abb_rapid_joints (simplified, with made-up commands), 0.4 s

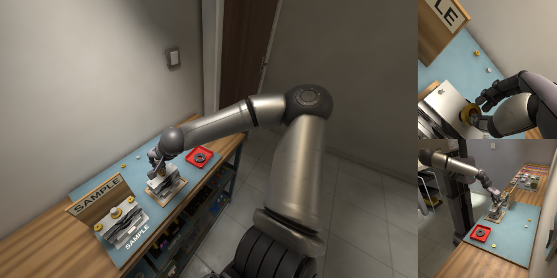R joints 155 51 25 126 81 41 -120, 469 -159 147, 0 0 -100, 99 16 0, 12, tips 13 27 105, 20 52 106, 5 52 105, -8 34 56. Torso joints 763. Base. Camera 111 -59 583, 54 -51 -67, -69 -73 0
MoveAbsJ [154.6,51.4,25.0,126.3,81.1,40.8,-119.9], v10, fine, tool0;
g_MoveTo 11.9;
Set_thumb [12.7,27.1,104.6];
Set_index [20.0,51.5,105.6];
Set_middle [5.3,51.7,105.2];
Set_ring [-8.4,33.7,55.8];
Set_torso [763.1];
Set_base [0.0,0.0,0.0];

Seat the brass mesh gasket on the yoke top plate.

MoveAbsJ [153.7,51.1,24.7,126.5,79.7,40.5,-118.8], v20, fine, tool0;
g_MoveTo 12.1;
Set_thumb [12.8,27.2,104.6];
Set_index [20.0,51.7,105.7];
Set_middle [5.3,51.9,105.3];
Set_ring [-8.5,33.6,56.0];
Set_base [-0.2,0.1,0.0];
